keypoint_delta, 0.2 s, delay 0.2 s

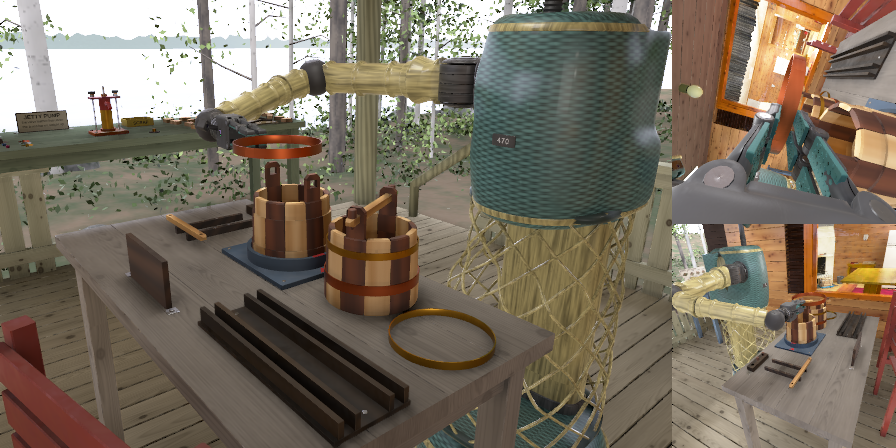R -190 214 1248, 59 2 -80, -2 100 1, 20. Base. Camera 1271, 0 32 95, 100 -1 0

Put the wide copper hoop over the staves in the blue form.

R521525538502503501502492500 B500500500
